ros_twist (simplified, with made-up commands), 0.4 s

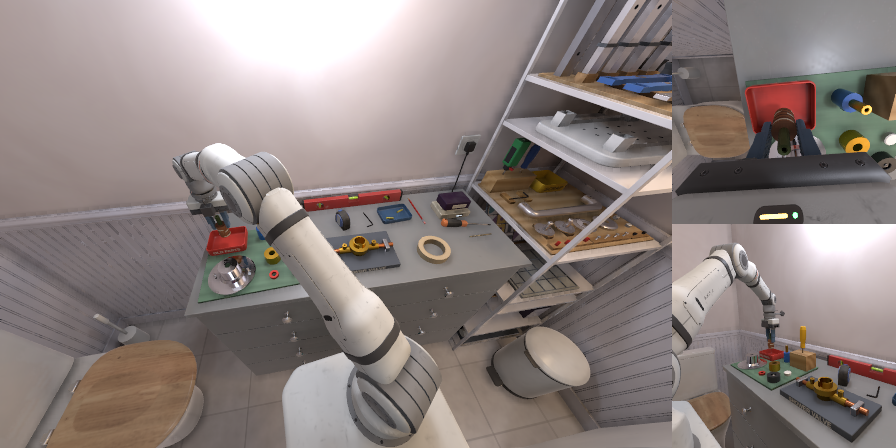R 641 353 115, 0 0 -100, -7 -100 0, 34. Base. Camera 2 128 664, 68 -20 -70, -28 -96 0

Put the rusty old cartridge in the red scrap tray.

twist: {linear: {x: 0.001, y: 0.001, z: -0.016}, angular: {x: 0.00, y: 0.00, z: 0.00}}
gripper: {position: 0.000}
cmd_vel: {linear: {x: 0.000, y: 0.000}, angular: {z: 0.000}}
